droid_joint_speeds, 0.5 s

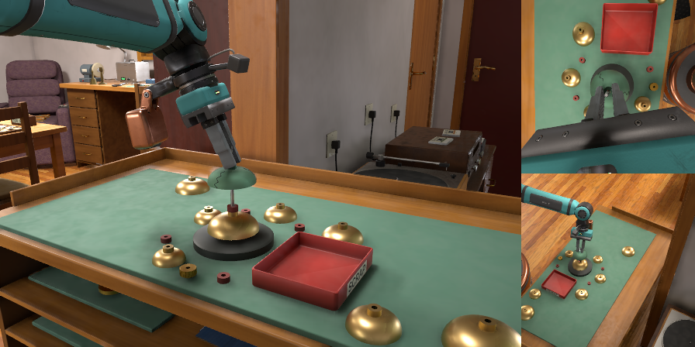R joints -10 6 89 -23 84 -90, 734 35 160, 9 -37 -92, -97 -23 0, 15. Camera 137 -337 341, 85 45 -28, 47 -89 -1

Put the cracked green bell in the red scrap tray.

[0.16, -0.09, -0.08, 0.03, 0.00, -0.43, 1.00]
